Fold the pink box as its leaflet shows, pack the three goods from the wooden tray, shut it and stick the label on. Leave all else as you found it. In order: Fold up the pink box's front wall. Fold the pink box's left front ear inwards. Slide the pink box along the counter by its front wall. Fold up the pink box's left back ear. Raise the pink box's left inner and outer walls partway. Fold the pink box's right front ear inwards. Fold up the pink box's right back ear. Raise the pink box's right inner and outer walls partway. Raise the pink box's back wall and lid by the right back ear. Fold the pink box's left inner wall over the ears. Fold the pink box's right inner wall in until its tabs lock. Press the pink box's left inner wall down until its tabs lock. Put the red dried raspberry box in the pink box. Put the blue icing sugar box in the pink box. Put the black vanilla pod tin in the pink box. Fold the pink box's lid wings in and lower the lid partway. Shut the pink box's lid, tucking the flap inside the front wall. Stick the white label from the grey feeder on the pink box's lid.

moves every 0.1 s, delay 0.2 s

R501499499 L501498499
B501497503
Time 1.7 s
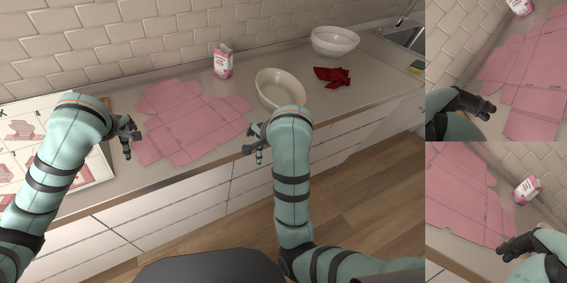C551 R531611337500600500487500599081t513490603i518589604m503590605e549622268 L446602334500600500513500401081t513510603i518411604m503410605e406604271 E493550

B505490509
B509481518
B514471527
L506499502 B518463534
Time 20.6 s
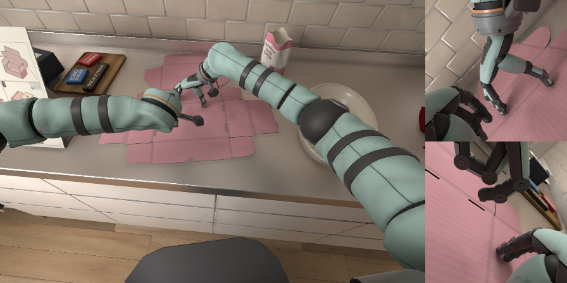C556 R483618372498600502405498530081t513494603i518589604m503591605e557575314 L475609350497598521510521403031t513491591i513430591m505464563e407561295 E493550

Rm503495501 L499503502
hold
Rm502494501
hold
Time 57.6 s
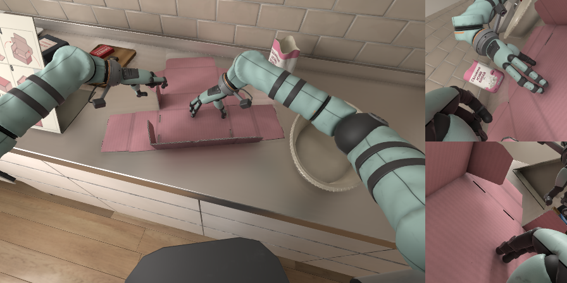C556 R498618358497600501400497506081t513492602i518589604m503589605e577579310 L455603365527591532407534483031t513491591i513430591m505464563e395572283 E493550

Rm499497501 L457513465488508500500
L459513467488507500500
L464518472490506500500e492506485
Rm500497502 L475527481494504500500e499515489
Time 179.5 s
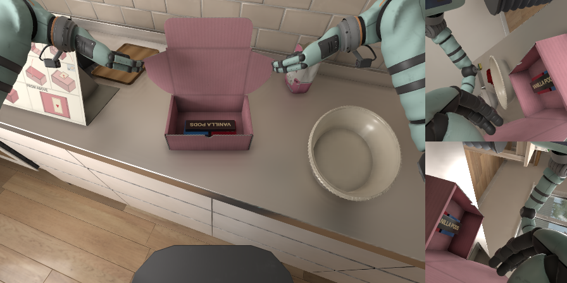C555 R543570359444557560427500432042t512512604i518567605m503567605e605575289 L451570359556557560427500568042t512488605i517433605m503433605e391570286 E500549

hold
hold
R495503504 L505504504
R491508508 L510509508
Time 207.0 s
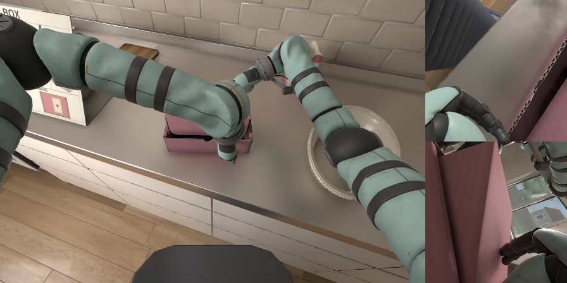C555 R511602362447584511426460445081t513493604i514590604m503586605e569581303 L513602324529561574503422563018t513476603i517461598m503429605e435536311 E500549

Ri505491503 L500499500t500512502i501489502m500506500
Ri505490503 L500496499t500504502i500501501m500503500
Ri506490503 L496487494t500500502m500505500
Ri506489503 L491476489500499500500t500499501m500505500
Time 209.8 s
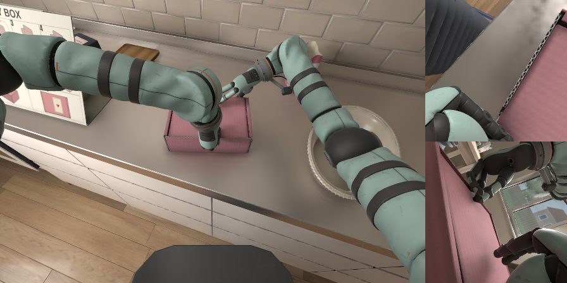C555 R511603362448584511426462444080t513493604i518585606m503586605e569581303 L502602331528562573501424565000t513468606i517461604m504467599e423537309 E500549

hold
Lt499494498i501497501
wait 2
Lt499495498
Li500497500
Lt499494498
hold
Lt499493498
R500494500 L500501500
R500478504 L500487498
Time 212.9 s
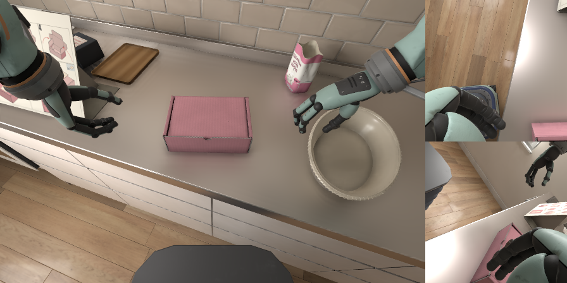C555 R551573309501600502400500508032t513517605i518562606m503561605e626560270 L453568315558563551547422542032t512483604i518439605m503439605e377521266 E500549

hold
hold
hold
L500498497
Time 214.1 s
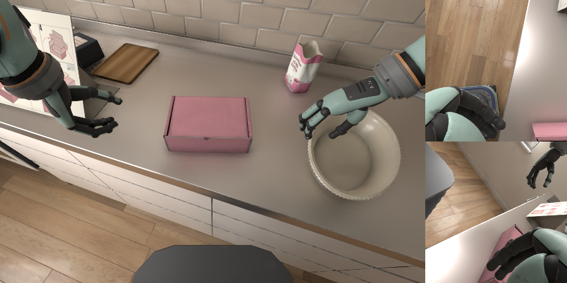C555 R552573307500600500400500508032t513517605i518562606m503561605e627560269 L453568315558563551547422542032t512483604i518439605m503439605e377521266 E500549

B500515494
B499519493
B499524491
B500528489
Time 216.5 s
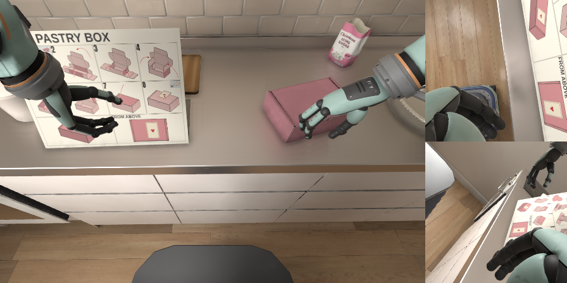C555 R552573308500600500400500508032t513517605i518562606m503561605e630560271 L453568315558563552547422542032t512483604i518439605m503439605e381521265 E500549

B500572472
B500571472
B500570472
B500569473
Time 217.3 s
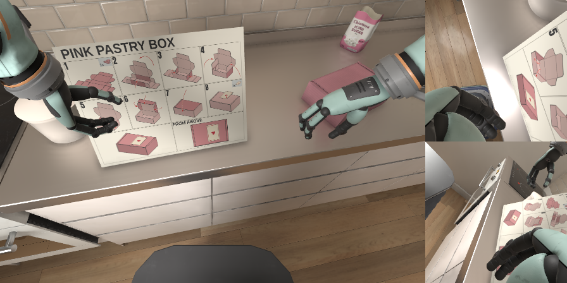C555 R552573308501600500400501508032t513517605i518562606m503561605e631560270 L453568315558563552547422542032t512483604i518439605m503439605e381521266 E500549

B500558478
B500554479
B499551480
B499548481
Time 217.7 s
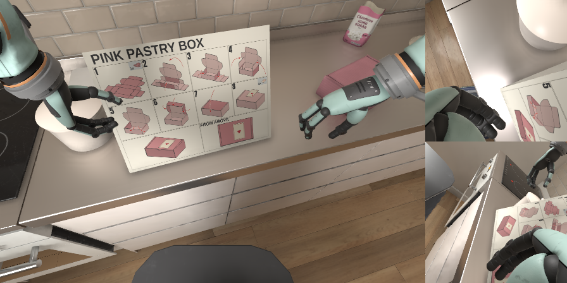C555 R552573308500600500400500508032t513517605i518562606m503561605e630560270 L453568315558563552547422542032t512483604i518439605m503439605e380521266 E500549

B500544483
B500540484
B500536486
B500532487
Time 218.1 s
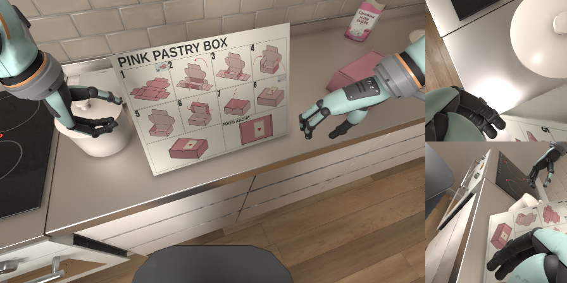C555 R552573308501600500400501508032t513517605i518562606m503561605e630560270 L453568315558563552547422542032t512483604i518439605m503439605e380521266 E500549

B499527489
L502498498 B499523491
B500519493
B500514494
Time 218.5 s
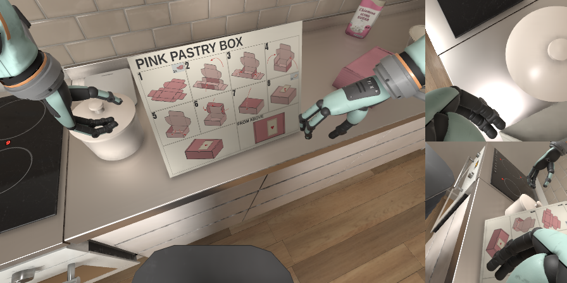C555 R552573307501600500400501508032t513517605i518562606m503561605e629560269 L453568315558563551547422542032t512483604i518439605m503439605e379521266 E500549

B500510496
hold
hold
hold
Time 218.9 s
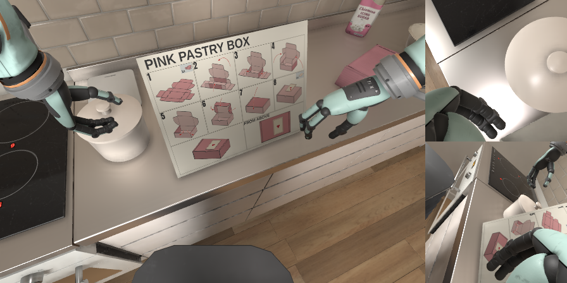C555 R552573307501600500400501508032t513517605i518562606m503561605e628560269 L453568315558563551547422542032t512483604i518439605m503439605e378521266 E500549

hold
hold
hold
hold
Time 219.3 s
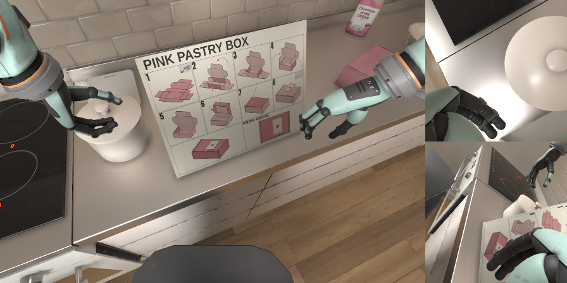C555 R551573307500600500400500508032t513517605i518562606m503561605e627560269 L453568315558563552547422542032t512483604i518439605m503439605e377521266 E500549

hold
hold
L495498517500495490500
L489498536500491480500
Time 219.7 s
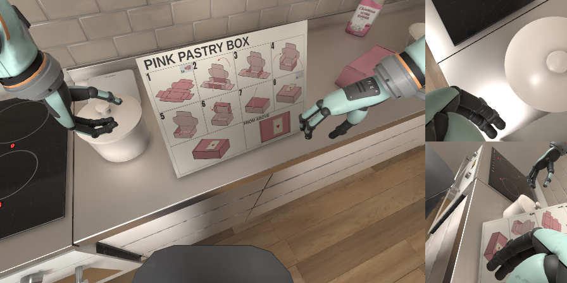C555 R552573307500600500400500508032t513517605i518562606m503561605e627560269 L453568315558563551547422542032t512483604i518439605m503439605e378521266 E500549

L486499543500490477500
L488501543501490478500
L495503540501491481500
L503505537501492485500
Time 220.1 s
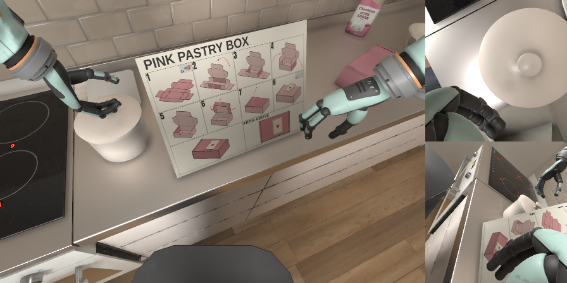C555 R552573307500600500400500508032t513517605i518562606m503561605e627560269 L449567331567546559518413547032t512483604i518439605m503439605e375525264 E500549

L511509535501494489500e509513524
L518512533500496493500e513512529
L524515530
L528517529501499499500
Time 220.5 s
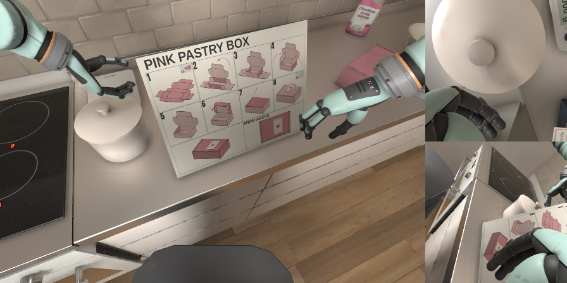C555 R552573307500600500400500508032t513517605i518562606m503561605e627560269 L452570348569532566496412547032t512483604i518439605m503439605e377531271 E500549

L529519528
L528520526
L523522521
L518525516
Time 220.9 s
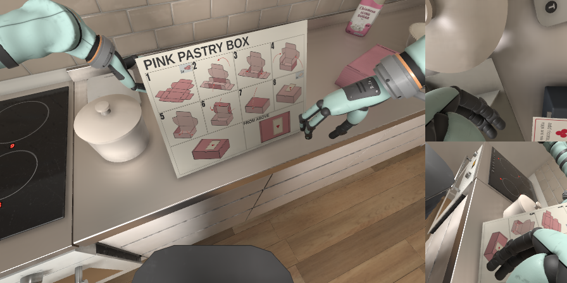C555 R552573307501600500400501508032t513517605i518562606m503561605e627560269 L464579361569530566494412547032t512483604i518439605m503439605e386538285 E500549

L513527512e516515515
L509529509e514515512
L507530508
L506527506
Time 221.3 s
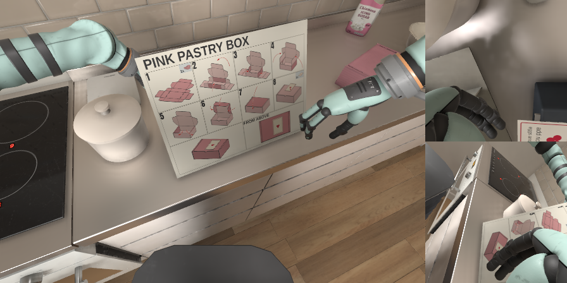C555 R552573307500600500400500508032t513517605i518562606m503561605e627559268 L471590368568530566494412547032t512483604i518439605m503439605e394545294 E500549

L503516503
L501504500
hold
hold
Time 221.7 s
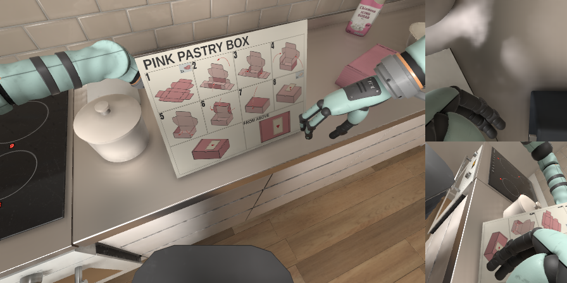C555 R552573307500600500400500508032t513517605i518562606m503561605e627560268 L473600371568530567494412546032t512483604i518439605m503439605e398552297 E500549

hold
hold
L499499500
hold
hold
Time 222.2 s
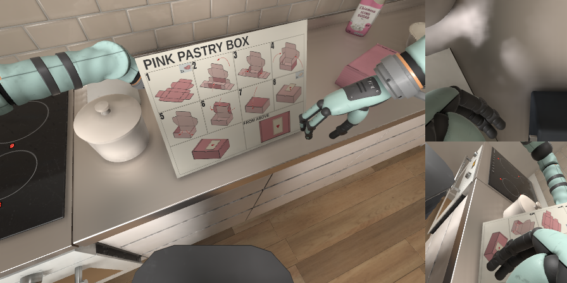C555 R552573307500600500400500508032t513517605i518562606m503561605e627560268 L473600371568530567494412546032t512483604i518439605m503439605e398552297 E500549

hold
L507500503
L514503506
L516504507
L515503506
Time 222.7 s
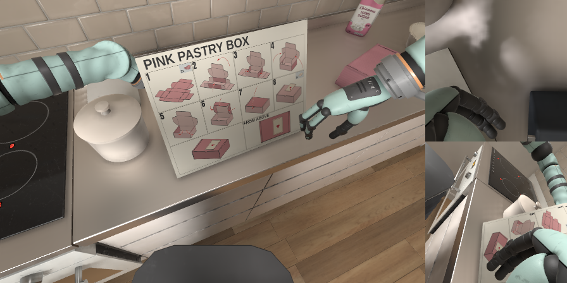C555 R552573307500600500400500508032t513517605i518562606m503561605e627560269 L474600372568530567494412546032t512483604i518439605m503439605e399552298 E500549

L513501505
L511499505
hold
hold
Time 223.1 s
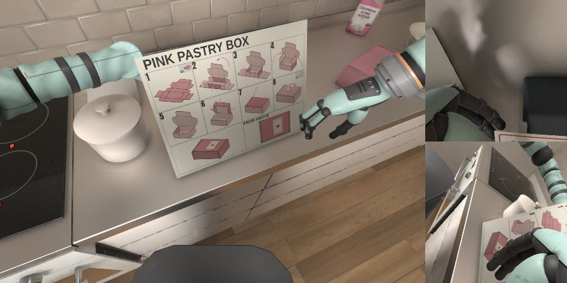C555 R551573307500600500400500508032t513517605i518562606m503561605e627560268 L481603375568530566494412547032t512483604i518439605m503439605e405554301 E500549

hold
L500499499t500497500i500503500m500503500
Lt500495500i500505500m500505500
Li500505500
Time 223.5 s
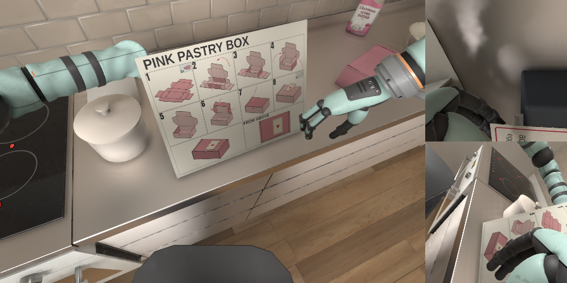C555 R552573307500600500400500508032t513517605i518562606m503561605e627560268 L483603376568530567494412546032t512483604i518439605m503439605e407555302 E500549

L499498499t500496500i500505500m500505500
Lt500496500i500505500m500505500
Lt500496500i500505500m500505500
Lt500496500i500506500m500505500
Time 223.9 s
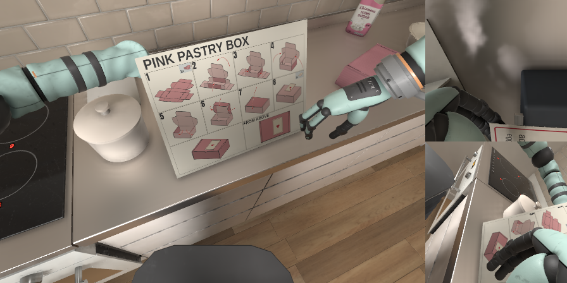C555 R552573307500600500400500508032t513517605i518562606m503561605e627560268 L483603376568530567494412546021t512478604i518445605m503445605e407555302 E500549

Lt500496500i500506500m500505500
Lt500496500i500506500m500505500
Lt500496500i500506500m500505500
Lt500496500i500506500m500505500
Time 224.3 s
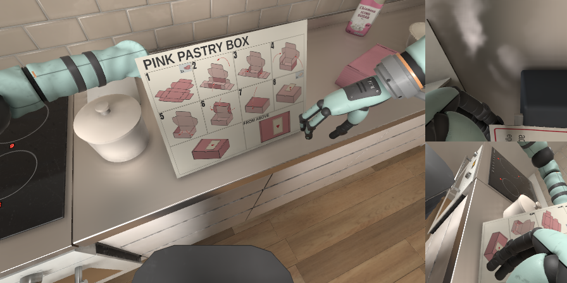C555 R552573307500600500400500508032t513517605i518562606m503561605e627560268 L483603376568530567494412546010t513473604i518452606m503451605e407555302 E500549

Lt500496500m500505500
Lt500495500m500504500
Lt500498499i500503499m500501499
Lt501493497i499504498m500502498
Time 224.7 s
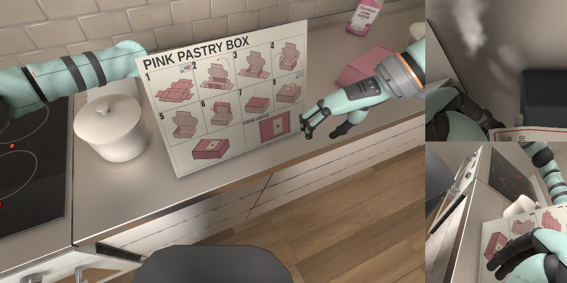C555 R552573307500600500400500508032t513517605i518562606m503561605e627560268 L483603376568530567494412546000t513470605i518458605m503456606e407555302 E500549

Lt501489496i499506497m501504497
Lt502488496i499506498
L499497498t502487496
L499492498m500503499
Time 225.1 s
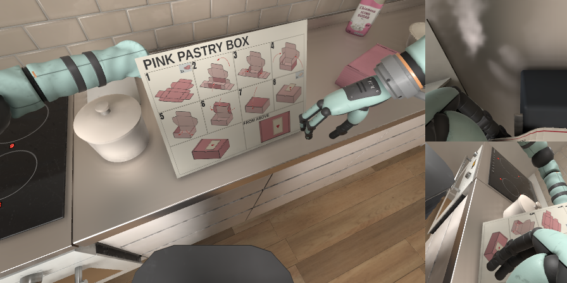C555 R552573307500600500400500508032t513517605i518562606m503561605e627560268 L483603376568530567494412546000t512469604i517462604m504457605e407555302 E500549

L499487498i499507497m500504499e501491501
L499481499
L500476500t501492497i500505498m500502499
L500475501t502492497
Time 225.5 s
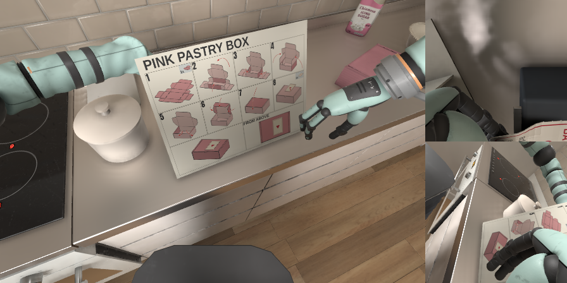C555 R552573307500600500400500508032t513517605i518562606m503561605e627560268 L483599377568530567494412546000t512467604i517461605m504458605e407553302 E500549

L499475502i500506497
L499475502
L499476501
L499485499i500504499
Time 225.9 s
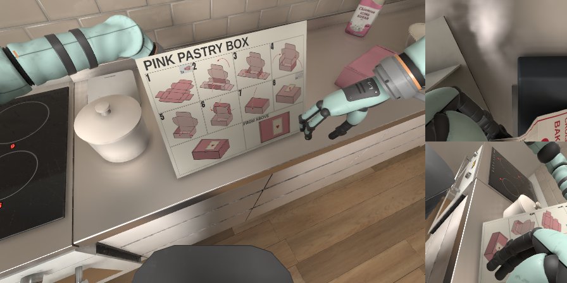C555 R551573307500600500400500508032t513517605i518562606m503561605e627560268 L482589378568530567494412546000t512468604i517461604m504458605e407548303 E500549

hold
L500498499
hold
L499495499
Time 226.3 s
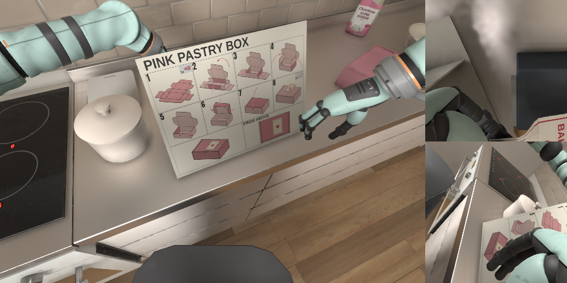C555 R552573307500600500400500508032t513517605i518562606m503561605e627560269 L482584378568530567494412546000t512468604i518461605m504458605e407545303 E500549

L496476498501501502500e500486500
L493457497502501504500e500474499
L492449496502501505500e501470497
L492447496502502505500e503472497
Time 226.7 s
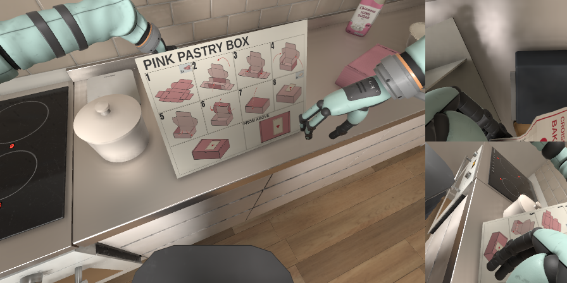C555 R552573307500600500400500508032t513517605i518562606m503561605e627559268 L481577378568531566496411546000t512468604i518461605m504458605e406541302 E500549

L492448496502502505500e505472497
L492451495502501505500t502491497i499506497m500501500
L492454491503501505500
L492460484503502506500
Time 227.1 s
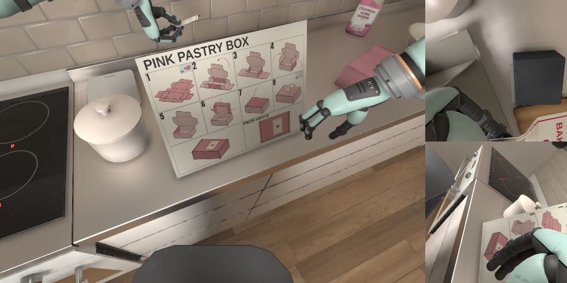C555 R552573307500600500400500508032t513517605i518562606m503561605e627560269 L478555377567534566504410543000t512468604i518461605m504458605e407529300 E500549

L491467475503502507500
L490474465504502508500i499507497m500502499
L490482455504503509500t503489497i499508497e481480477
L490489448504503510500t503488496m500503499
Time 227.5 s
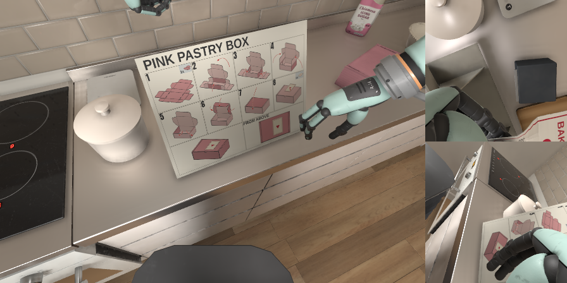C555 R551573307500600500400500508032t513517605i518562606m503561605e627560268 L474539368565537566514409538000t512468604i517460604m504457605e404519296 E500549

L490493444504503511500i499509496
L491495447504503510500i499510496
L495497467502502506500
L498499489
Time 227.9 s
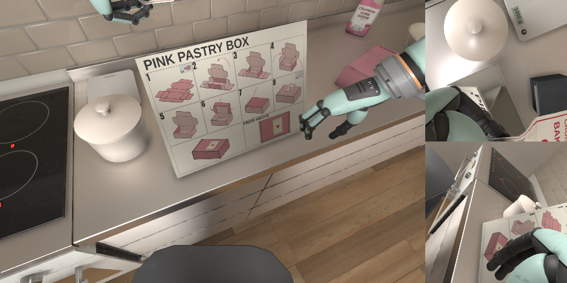C555 R552573307500600500400500508032t513517605i518562606m503561605e627560269 L470535346561542567529409530000t512467604i516460605m504458605e395511284 E500549

L500500499499501501500t504489496m500501499
Lt504491497i502507497
L500499499m500500499
B500497501
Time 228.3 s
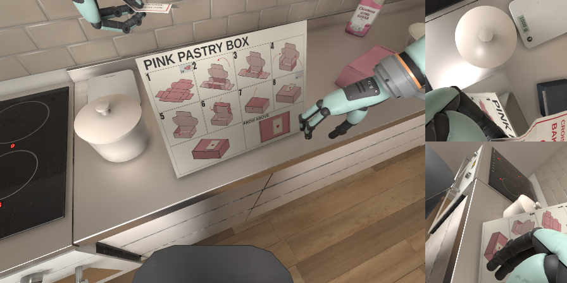C555 R552573307500600500400500508032t513517605i518562606m503561605e627560269 L469534340561544566534410529000t511468604i515461604m504458605e392509280 E500549

Li500506498m500501500 B499492503
B499487506
B499482509
B499476511
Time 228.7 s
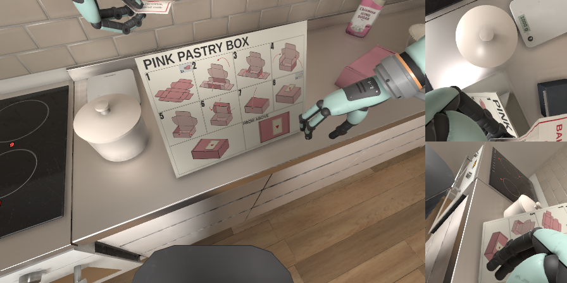C555 R552573307501600500400501508032t513517605i518562606m503561605e628560268 L469535340561544566533410529000t512468604i518461605m503457605e393509280 E500549

B498471513
B498466515
B498462517
B498457520
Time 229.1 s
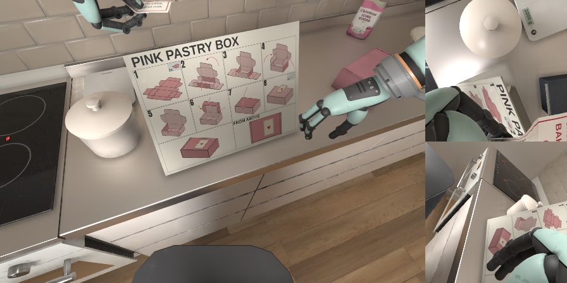C555 R552573307501600500400501508032t513517605i518562606m503561605e626560268 L469535340561544566533410529000t512468604i518460605m503457606e391509281 E500549

B497453522
B497449523
B498445524
B498442526
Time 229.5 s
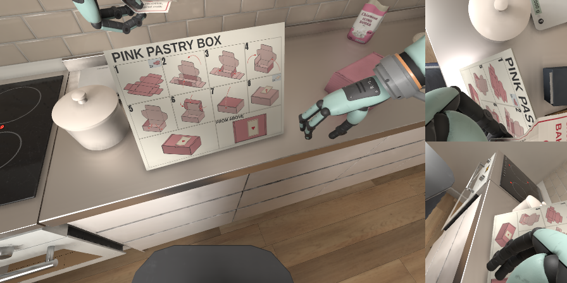C555 R552573307501600500400501508032t513517605i518562606m503561605e625560268 L469535340561544566533410529000t512468604i518460605m503457606e391509281 E500549

B497439528
B497436529
B497433530
B497432531
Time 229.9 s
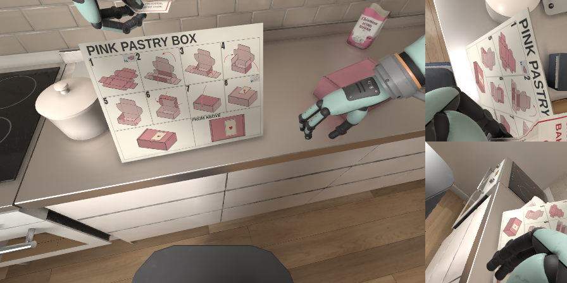C555 R552573307501600500400501508032t513517605i518562606m503561605e624560268 L469535340561544566533410529000t512468604i518460605m503457606e390509282 E500549

B497430532
B497429533
B497428533
B497428533
